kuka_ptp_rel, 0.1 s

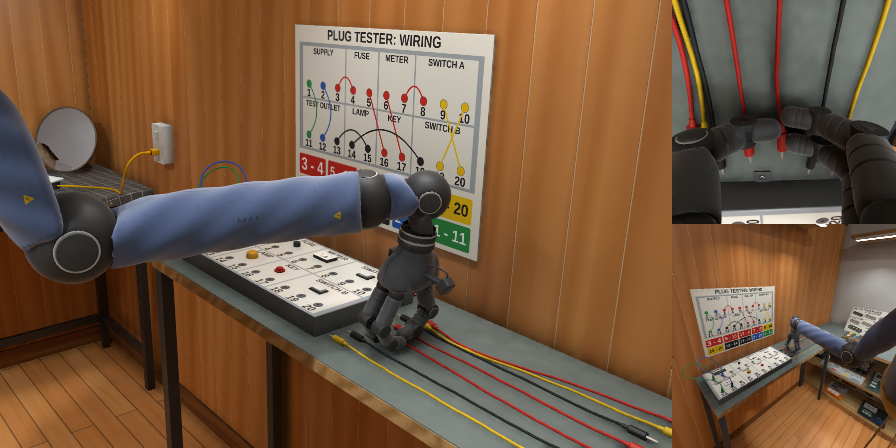R joints 28 0 5 68 22 -102 146, 861 -274 6, -8 13 -99, -99 -15 6, 1, tips 0 -15 159, 15 6 160, -15 12 160. Torso joints 929. Base. Camera 244 -1148 546, 47 83 -30, 87 -49 1

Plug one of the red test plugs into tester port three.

PTP_REL {A1 -0.02, A2 0.27, A3 -0.51, A4 1.12, A5 0.24, A6 -1.19, A7 0.14}
GRIP(0.0)
SET_thumb({thumb_x 0.0, thumb_y -1.1, thumb_z 0.7})
SET_index({index_x 0.0, index_y -0.1, index_z 1.2})
SET_middle({middle_x 0.0, middle_y 0.8, middle_z 1.2})
